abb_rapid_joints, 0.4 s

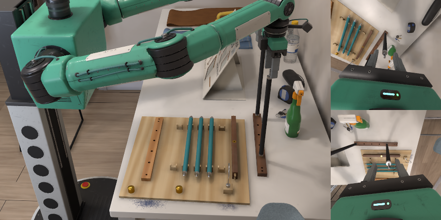R joints 107 11 -98 53 -74 96 -148, 741 -70 1119, 0 0 -100, 19 -98 0, 55. L joints 100 23 -84 60 93 -103 154, 742 176 1117, 1 -1 -100, 90 43 0, 44. Torso joints 612. Base. Camera 580 -1228 1757, -13 81 -57, 99 12 -5
T_ROB_R: MoveAbsJ [106.9,10.7,-97.6,53.4,-74.4,96.1,-148.4], vmax, fine, tool0;
T_ROB_R: g_MoveTo 54.6;
T_ROB_L: MoveAbsJ [100.3,22.7,-83.6,60.5,93.0,-102.8,154.3], vmax, fine, tool0;
T_ROB_L: g_MoveTo 43.7;
Set_torso [611.7];
Set_base [0.0,0.0,0.0];

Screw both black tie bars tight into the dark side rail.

T_ROB_R: MoveAbsJ [103.9,13.1,-98.2,57.6,-75.7,92.9,-147.8], vmax, fine, tool0;
T_ROB_R: g_MoveTo 27.6;
T_ROB_L: MoveAbsJ [97.9,23.5,-83.7,63.0,91.9,-101.0,151.6], vmax, fine, tool0;
T_ROB_L: g_MoveTo 32.7;
Set_base [0.1,0.0,0.0];
